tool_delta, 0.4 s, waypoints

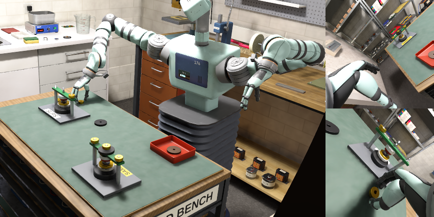R -337 733 1738, 0 100 0, -74 0 -67, 35, tips 12 15 104, 20 63 105, 5 62 105. L 333 485 1225, 0 100 0, 65 0 76, 81, tips 13 10 103, 18 -89 104, 3 -90 105. Camera 767, 3 40 92, 100 -7 0

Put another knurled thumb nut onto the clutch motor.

R500500507500500499490t500505500i499496500m501496500 L499500500500500500500
